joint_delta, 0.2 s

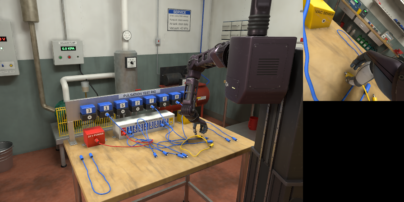R joints 51 76 -127 102 -120 65 18, 103 -452 855, -5 -7 -100, -87 -49 8, 28, tips 13 19 104, 18 59 105, 4 60 105, -11 60 102, -23 62 92. Torso joints 834. Base. Camera 436 759 1414, -4 -96 -28, -100 4 0

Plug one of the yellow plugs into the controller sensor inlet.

R467482522450538472465499t500500501i500500500m500500500r500500500l500500500 B500500500
